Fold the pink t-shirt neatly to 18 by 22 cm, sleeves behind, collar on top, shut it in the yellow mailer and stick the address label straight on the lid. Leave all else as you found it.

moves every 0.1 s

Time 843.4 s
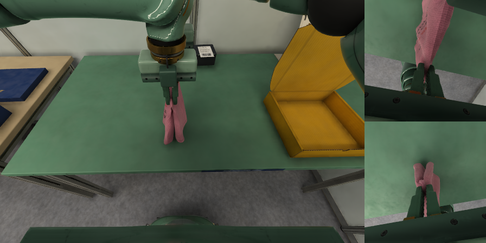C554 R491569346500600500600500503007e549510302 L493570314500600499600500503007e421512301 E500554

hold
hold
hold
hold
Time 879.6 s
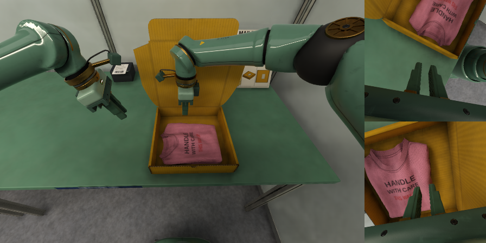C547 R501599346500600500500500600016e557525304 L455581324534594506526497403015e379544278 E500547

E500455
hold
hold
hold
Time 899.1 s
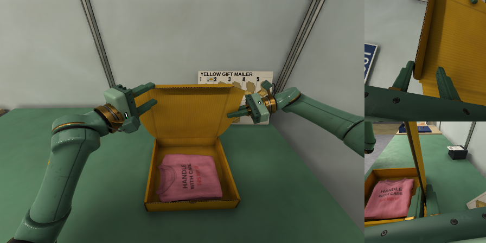C538 R542580364405532505497478598006e604554289 L478547345559498581500600503043e415605266 E500538

L495493492485500499500
L492493490484500499500
L490492488485501499500e488480517
L489492489486504499500e484480513
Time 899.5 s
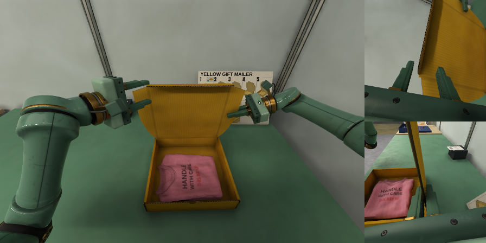C538 R542580364405532505497478598006e604554289 L475545341560514579502598481043e411598273 E500538

L489492490487507498500e479479509
L487491491488509497500
L485491492489509496500
L486492493492508497500
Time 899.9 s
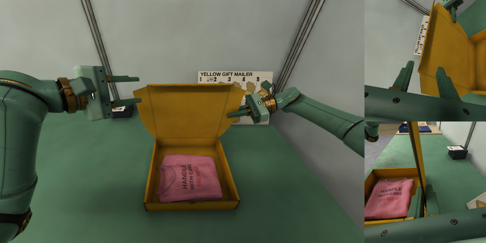C538 R542580364405532505497478598006e604555289 L469541338570524568503593464043e401590276 E500538

L490494495494506498500
L495497498
L498499499
hold
hold
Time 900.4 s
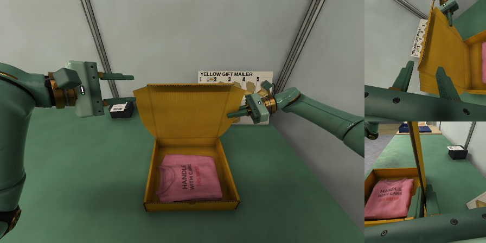C538 R542580364405532505497478598006e604555289 L467541337573526564502592461043e397587275 E500538

L497503500496501498500
L493507502493501497500
L488511503489502496500
L486514504487503495500
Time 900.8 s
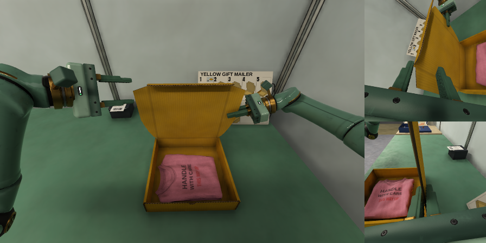C538 R542580364405532505497478598006e604555289 L464543338575529560505588452043e395586273 E500538

L486515505485503494500
L487515506485503494497
L488516507485503494500e496499498
L490516507485503495500e499499499
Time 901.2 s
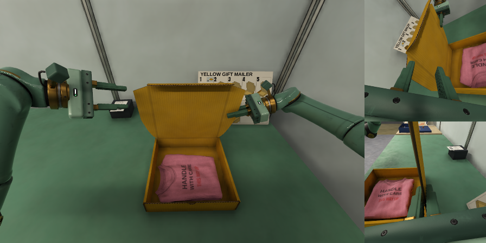C538 R542580364405532505497478598006e604555289 L459550341580534549509574434040e392585271 E500538

L491516508485503495500e499497501
L492515508485503495500
L494517509485502494500
L495517510485502494497
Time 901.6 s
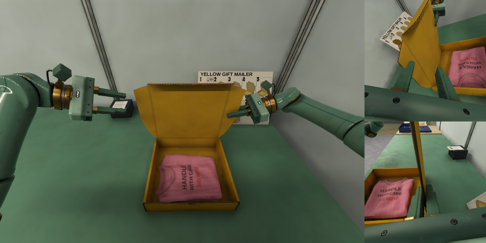C538 R542580364405532505497479598006e604555289 L456557345585537538512557418040e391584272 E500538

L496518510485503495500
L496518510485503495500
L497518512485503494500
L498516514486502494500
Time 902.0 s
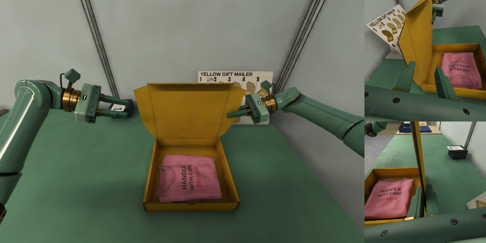C538 R542580364405532505497478598006e604555290 L454565349590537525511536407037e393583275 E500538

L500514517486502495500
L502510520486503495500
L504505519488502496500
L505502515492501497500
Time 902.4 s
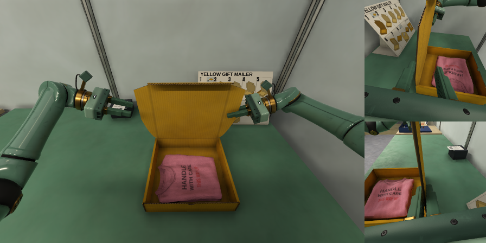C538 R542580364405532504497479598006e604555289 L455570357593534514509516402037e398578282 E500538

L504501508
L502500502499500500500
hold
hold
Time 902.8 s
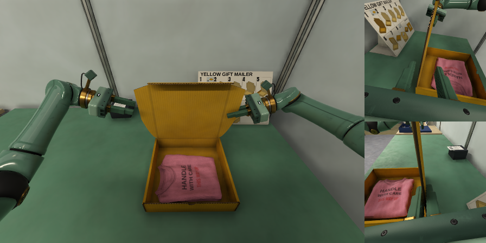C538 R542580364405532504497479598006e604555289 L456570360593533512509512401037e400577285 E500538

hold
hold
R500499500499500500500 L504501501500500500495
R500499500498501500500 L508502502500501500489
R501498500496502499500 L513504504499502500500
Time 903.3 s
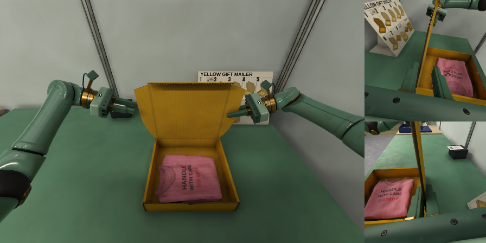C538 R542580364406532504498480598006e604554290 L458571360594533512508512401026e402577285 E500538

R502498499495502499500 L516505504499503500494
R502498499495501500500 L518506505499503500500
R501498499495501500500 L518506505499503500497
R501498500496502500500 L514504504499502501500
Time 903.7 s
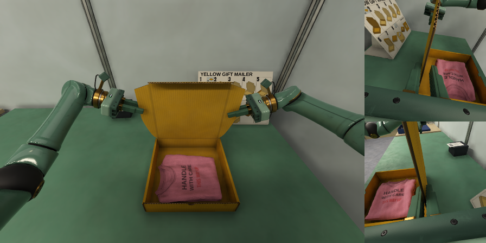C538 R543579364406534504500488599006e604554290 L465574362594533507504510401017e408576289 E500538

R501499499497501500500 L509503502
L505501500500500500500
hold
hold
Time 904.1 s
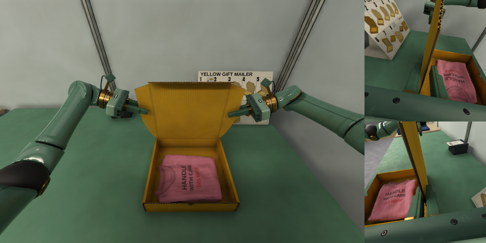C538 R543579364406534504501490600006e604553290 L467575363594534506503510401017e409576290 E500538

L499499499500500500490
hold
hold
L500499500
hold
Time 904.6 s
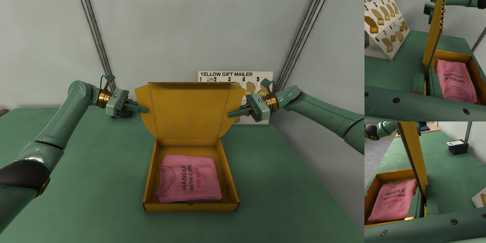C538 R543579364406534504501490600006e604553290 L467575363594534506503510401005e409575290 E500538

hold
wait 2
R500499499500502500500 L500499499500498500500
R500499499500506500500 L500500498500495500500
R500499498500510501500 L500500497500491499500
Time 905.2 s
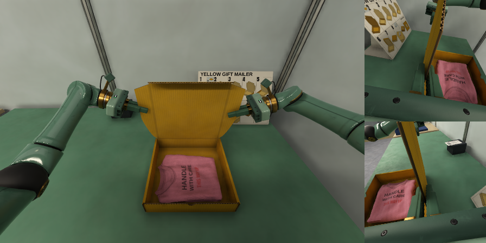C538 R543579364406534507504490599006e606554288 L467575363594534509506510401005e408577289 E500538

R500499497500513502500 L500500497500487499500
R500500497500515502500 L500500497500485499500
R500499497501515501500 L501500497500485498500
R500499497500515501500 L501500498500485498500
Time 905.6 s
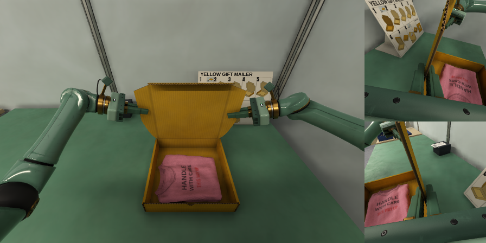C538 R543579363409532526524491597007e615556280 L467575362591532528526509404006e403585281 E500538

R499499497500515502500 L501500498500485498500
R499499497500515502500e515496483 L502500497500485499500
R498499497501515502500 L502500497500485499500
R498500498501515501500 L502500498501485499500
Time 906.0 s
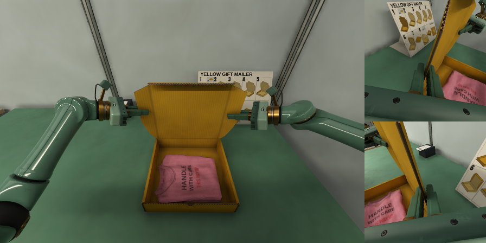C538 R543579362416530545545492589008e622554272 L467574361583530547547508412007e400590274 E500538

R497500498500515501500 L502501498501485498500
R497499498500515502500 L503500498500485498500
R496499498500515502500 L503501498500485499500e507513490
R495499498500515502500 L504501499500485499500
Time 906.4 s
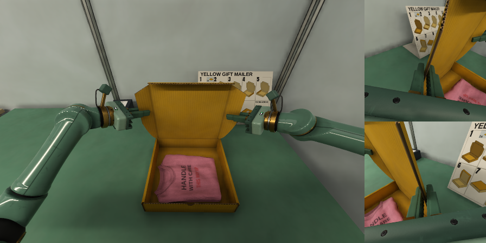C538 R542579361427528563564493577007e625549269 L468575360571528564565508424007e400595269 E500538

R495498497501514502500 L504501499500485499500
R497499498501515501500e490460511 L504501499500485499500
R499500499500516500500 L503501498500485499500
R499501500499516500500e488482512 L503501499500485498500
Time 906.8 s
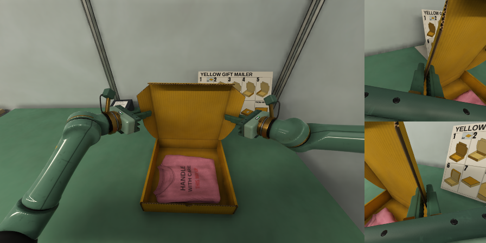C538 R541579361442526577579495561007e621534273 L469575360557527578580506440006e407602266 E500538

R499501500500515500500 L503501499500485499500
R498501500500515500500e491499511 L504501500500484499500
R498501500500515500500 L504501500499484499500
R497501499499515501500e489508513 L504502500499485499500
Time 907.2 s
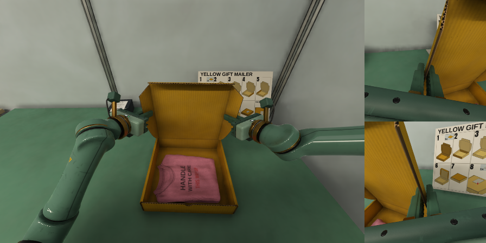C538 R541579360460525588591496542007e618532277 L470574359538525589591504459006e419608264 E500538

R497501499499515501500e491512512 L503501500500485499500
R497501500500515500500 L503501500500485499500
R496501500500515500500 L503502500500485499500
R496500500500515501500 L504502500499485499500
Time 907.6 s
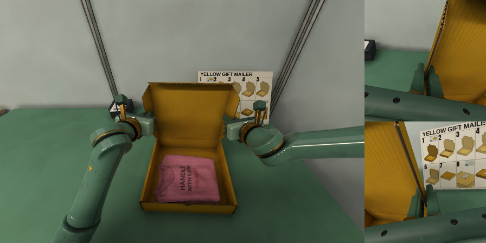C538 R540579360480525595598498521007e613536283 L470574359519524595598502480006e433612262 E500538

R496500500500515501500 L504502500499485499500
R496500500500515501500 L504502500499485499500
R496500501500515501500 L503502500499484499500
R496500501500515501500 L503502500499484499500
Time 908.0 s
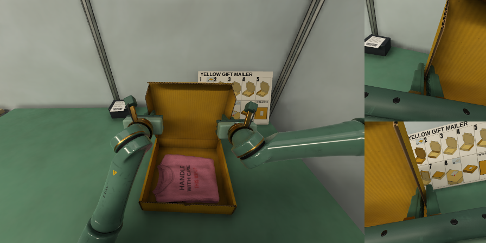C538 R539579360500525597600501499007e605540290 L471574359498525597600499502006e447612261 E500538

R496500501500515501500 L504501501500485500500
R496500501500515501500 L504501501500485500500
R496500501500513501500 L503501500499487499500e520494502
R497500500500507500500 L503501500
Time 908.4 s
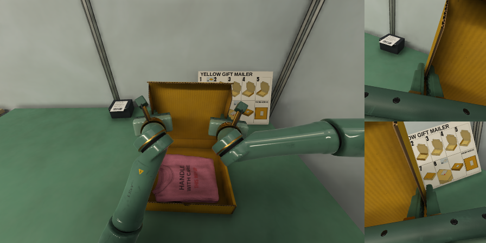C538 R538579360520525595598503479007e596546295 L472574359478525594597497523006e457610261 E500538

R497500500 L502501500
hold
hold
R499500501500495499504 L501501500500506501504
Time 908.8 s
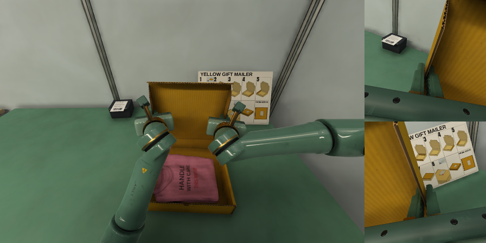C538 R538579360522525594597503477007e595546295 L472575359477525594597497525006e458610261 E500538

R500500501500488499508e515486492 L500501500500512502508
R502500500500484499500 L498501500499516502500
R502500500500482498505 L498500500499518502506
R502500500500481498500 L498500499500519502500
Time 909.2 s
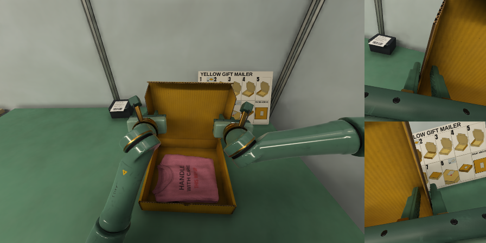C538 R539579360502525597600501498020e604541290 L471575359496525597600500504020e448612261 E500538

R502499500500481498506 L497500499500519501506
R503499499500481498500 L497499500500519501500
R503499500500481499504 L497499501500519502503
R502500500500481499500 L497499500500519502500
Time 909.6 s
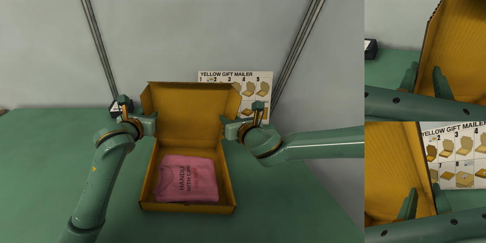C538 R540579360476525594597498525030e614537282 L470575359522525594597503476029e432612263 E500538

R502500501500481498504 L497499500500519502504
R502499501500481498500 L497499501500519501500
R503499501500481498500 L497499501499519501500
R503499501500481499500 L497499501499519502500
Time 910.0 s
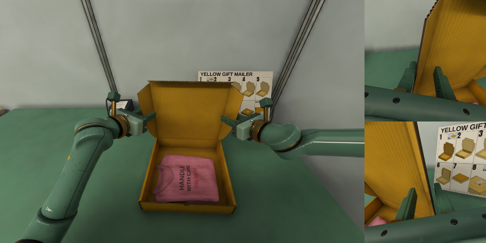C538 R540579360452526584586495551034e621536275 L470575360547526584587505450033e415606265 E500538

R504498500500481499500 L496499500500518502500
R510497492499485499500 L490496492500514501500
R516494485499490499500 L485493484500510501500
R518491483500491499500 L482492482500510501500
